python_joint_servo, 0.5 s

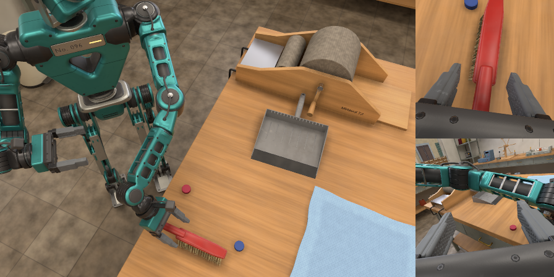R joints 17 19 -2 119 -81 78 -42, 395 -67 1082, 9 99 -7, 99 -10 -4, 94. L joints 73 1 -89 44 -143 81 97, 652 116 867, 45 46 -77, 71 -70 0, 71. Torso joints 213. Camera 952 101 1816, -52 19 -83, 35 94 0
right.servo_j([0.294, 0.328, -0.037, 2.068, -1.413, 1.368, -0.742])
right.gripper.move(0.094)
left.servo_j([1.269, 0.009, -1.549, 0.766, -2.502, 1.413, 1.697])
left.gripper.move(0.071)
torso.move(0.213)

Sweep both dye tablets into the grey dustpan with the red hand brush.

left.servo_j([1.249, -0.016, -1.555, 0.684, -2.507, 1.358, 1.679])
left.gripper.move(0.004)
